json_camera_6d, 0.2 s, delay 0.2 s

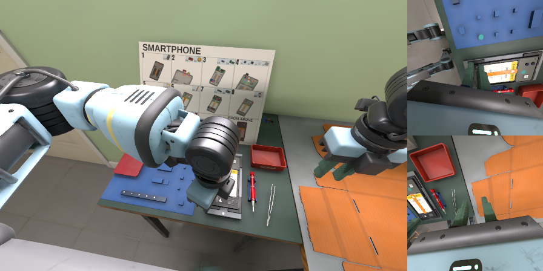R 283 85 359, 0 66 75, 99 13 -11, 30. L 16 153 398, 0 66 75, 53 -64 56, 10. Base. Head 9 49. Camera 443, 0 -66 -75
{"right": {"position": [0.283, 0.085, 0.359], "rotation": [0.166, -0.743, 0.648, 0.986, 0.126, -0.108], "gripper": 0.030}, "left": {"position": [0.016, 0.153, 0.398], "rotation": [-0.851, -0.394, 0.347, 0.525, -0.641, 0.559], "gripper": 0.010}, "base": [0.000, 0.000, 0.000], "head": [0.152, 0.849]}

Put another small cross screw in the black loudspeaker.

{"right": {"position": [0.283, 0.085, 0.359], "rotation": [0.166, -0.743, 0.648, 0.986, 0.125, -0.109], "gripper": 0.030}, "left": {"position": [-0.064, 0.150, 0.400], "rotation": [-0.851, -0.394, 0.347, 0.525, -0.640, 0.561], "gripper": 0.010}, "base": [0.000, 0.000, 0.000], "head": [0.153, 0.848]}
